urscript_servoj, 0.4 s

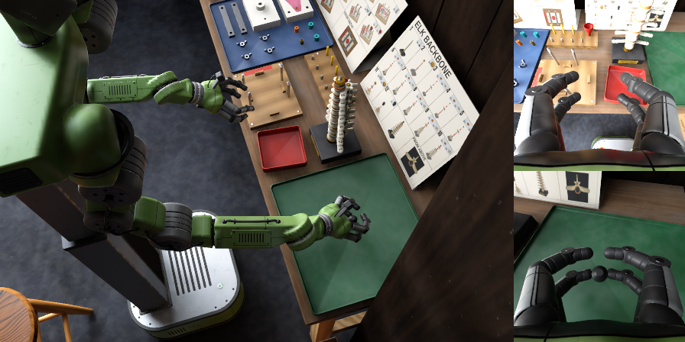R joints 16 -20 44 62 50 -50 55, 606 -239 895, 77 20 -60, 26 -97 0, 13, tips 19 -15 130, 18 14 130, -18 18 132, -18 -18 132. L joints -17 -68 43 117 147 50 -78, 391 163 1000, 80 0 -60, 0 -100 0, 60, tips 18 38 147, 18 -38 147, -18 -38 146, -18 37 146. Torso joints 818. Base. Camera 270 -706 2196, 7 47 -88, 96 -28 -7
servoj([0.2729, -0.3499, 0.7601, 1.0839, 0.8665, -0.8720, 0.9607]) # right
rq_move(229) # right
set_thumb([0.019, -0.015, 0.130]) # right
set_index([0.018, 0.014, 0.130]) # right
set_middle([-0.018, 0.018, 0.132]) # right
set_ring([-0.018, -0.018, 0.132]) # right
servoj([-0.2984, -1.1795, 0.7546, 2.0478, 2.5608, 0.8740, -1.3582]) # left
rq_move(134) # left
set_thumb([0.018, 0.038, 0.147]) # left
set_index([0.018, -0.038, 0.147]) # left
set_middle([-0.018, -0.038, 0.146]) # left
set_ring([-0.018, 0.037, 0.146]) # left
set_torso([0.818])
set_base([0.000, 0.000, 0.0000])

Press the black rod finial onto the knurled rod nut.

servoj([0.1162, -0.5245, 1.0074, 1.2371, 0.5941, -0.9844, 1.4186]) # right
rq_move(224) # right
set_thumb([0.019, -0.016, 0.131]) # right
set_index([0.018, 0.016, 0.131]) # right
set_middle([-0.018, 0.014, 0.130]) # right
set_ring([-0.018, -0.014, 0.131]) # right
servoj([-0.2989, -1.1793, 0.7549, 2.0476, 2.5602, 0.8750, -1.3581]) # left
rq_move(133) # left
set_ring([-0.018, 0.038, 0.146]) # left
set_base([0.000, 0.000, -0.0001])
